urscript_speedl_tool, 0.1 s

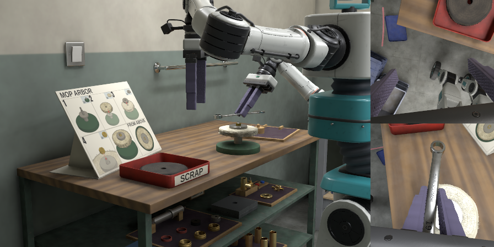R 208 254 1689, -54 77 -34, -54 0 84, 19. L 29 152 1217, 0 100 0, 21 0 98, 128. Base. Camera 1227, 0 17 99, 100 1 0

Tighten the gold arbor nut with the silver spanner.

speedl(in_tool([0.115, -0.097, 0.139, 0.82, -0.02, -0.95]), a=5) # right
rq_move(253) # right
speedl(in_tool([0.000, 0.000, 0.000, 0.00, 0.00, 0.00]), a=5) # left
rq_move(0) # left
set_base([0.000, 0.000, 0.00])
